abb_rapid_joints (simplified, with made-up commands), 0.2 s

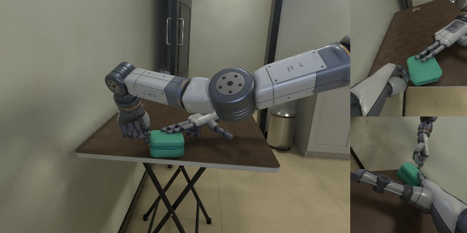R joints 65 -7 -87 39 106 -30 -48, 513 193 -10, 10 25 -96, 30 91 27, 96, tips 122 2 33, 28 154 81, 6 165 85, -9 32 68, -27 32 60. L joints 54 45 -25 42 74 -83 -35, 506 375 45, -28 -21 -94, -91 38 18, 0, tips 27 -82 89, 20 -99 125, 5 -34 77, -9 -33 67, -19 -35 61. Torso joints 476. Camera -88 765 348, 74 -60 -30, -63 -78 3
T_ROB_R: MoveAbsJ [64.5,-7.4,-86.8,39.4,105.8,-29.6,-48.2], v10, fine, tool0;
T_ROB_R: g_MoveTo 96.0;
T_ROB_R: Set_thumb [122.3,2.1,32.6];
T_ROB_R: Set_index [27.5,153.6,81.4];
T_ROB_R: Set_middle [5.9,164.9,84.8];
T_ROB_R: Set_ring [-8.9,32.4,67.8];
T_ROB_R: Set_little [-26.5,32.4,60.1];
T_ROB_L: MoveAbsJ [54.4,44.9,-24.8,41.7,74.4,-83.5,-35.3], v10, fine, tool0;
T_ROB_L: g_MoveTo 0.0;
T_ROB_L: Set_thumb [27.2,-82.4,89.3];
T_ROB_L: Set_index [20.0,-98.6,124.9];
T_ROB_L: Set_middle [5.2,-34.2,76.7];
T_ROB_L: Set_ring [-9.0,-33.0,66.9];
T_ROB_L: Set_little [-19.5,-34.6,60.7];
Set_torso [476.4];

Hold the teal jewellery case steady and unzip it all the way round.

T_ROB_R: MoveAbsJ [65.1,-11.5,-89.1,32.2,104.9,-33.7,-47.1], v150, fine, tool0;
T_ROB_R: g_MoveTo 95.6;
T_ROB_R: Set_thumb [122.5,0.8,31.6];
T_ROB_R: Set_index [26.8,143.9,97.2];
T_ROB_R: Set_middle [4.4,153.5,102.1];
T_ROB_R: Set_ring [-8.8,32.0,68.2];
T_ROB_R: Set_little [-26.6,32.1,60.9];
T_ROB_L: MoveAbsJ [52.6,45.6,-24.2,44.1,75.0,-83.4,-34.3], v50, fine, tool0;
T_ROB_L: Set_thumb [26.4,-83.7,87.6];
T_ROB_L: Set_index [21.0,-96.3,125.2];
T_ROB_L: Set_middle [5.2,-34.2,76.6];
T_ROB_L: Set_ring [-9.0,-32.5,67.6];
T_ROB_L: Set_little [-19.5,-34.9,60.2];
Set_torso [475.5];
